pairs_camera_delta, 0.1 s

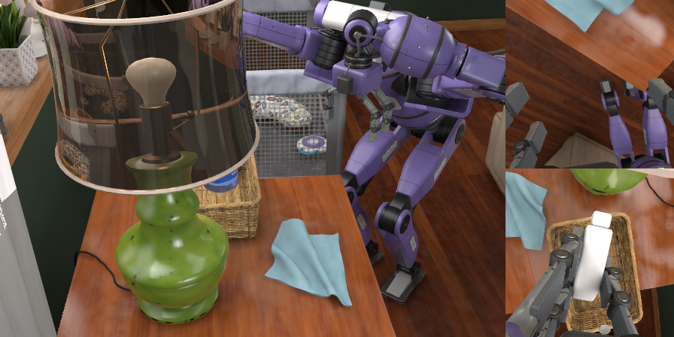R -91 -159 1464, -8 97 23, -95 -14 27, 24. L 244 -100 1470, 2 84 54, -75 -34 57, 128. Camera 1652, -2 -84 -54

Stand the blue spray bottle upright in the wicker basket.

R: position x=+0 y=+8 z=+5 grip=-11 | L: position x=+0 y=+0 z=+0
